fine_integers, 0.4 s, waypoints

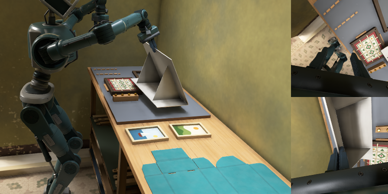R 595 -90 1192, 47 11 -87, -85 -21 -49, 3. L 290 320 1189, 0 1 -100, 77 -64 0, 59. Base. Camera 286 -1722 1590, 16 91 -38, 99 -13 8
59492,-8995,119226,-21323,16734,-4342,260,28952,32017,118905,-28387,-13303,-106,5910,0,0,0

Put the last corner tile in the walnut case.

64746,-5170,118514,-20669,17531,-4568,6,28928,32045,118902,-28397,-13309,-97,5910,-6,7,-1
